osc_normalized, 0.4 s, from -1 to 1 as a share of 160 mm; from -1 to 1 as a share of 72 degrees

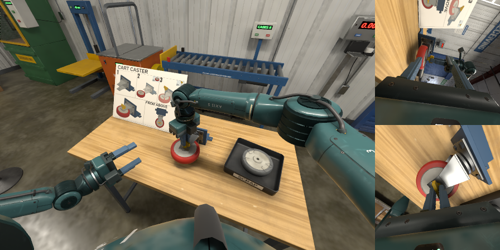R 503 61 109, 0 1 -100, 76 -65 -1, 10. L 411 229 125, 77 -64 -4, 3 -2 100, 75. Base. Head 6 42. Camera 113 9 551, 74 8 -67, 11 -99 0

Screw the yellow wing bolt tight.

[0.005, -0.001, 0.000, 0.000, -0.003, -0.002, 0.27, 0.000, 0.000, 0.000, 0.000, 0.000, 0.000, -0.36, 0.000, 0.000, 0.000, 0.000, 0.000]
